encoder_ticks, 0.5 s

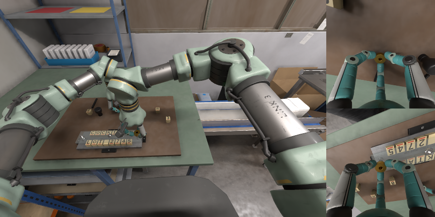R joints 102 -1 -105 94 -105 89 -156, 424 86 974, 0 -1 -100, 75 66 -1, 24, tips 0 -20 147, 18 10 147, -17 10 147. L joints 79 26 -75 69 -142 116 136, 611 192 933, 0 0 -100, -70 72 0, 24, tips 0 19 147, 18 -10 146, -17 -10 146. Torso joints 388. Base. Head -3 45. Camera 108 -3 1425, 70 -4 -71, -6 -100 0
3210,2040,855,3121,853,3064,276,24,0,-20,147,18,10,147,-17,10,147,2945,2344,1190,2829,432,3373,3595,24,0,19,147,18,-10,146,-17,-10,146,388,0,0,2048,2009,2558

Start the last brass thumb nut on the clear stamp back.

3209,2040,854,3122,852,3063,277,9,0,-16,145,13,7,145,-13,6,145,3000,2380,1179,2890,453,3430,3578,9,0,15,145,14,-8,145,-14,-8,145,388,0,0,2048,2009,2558
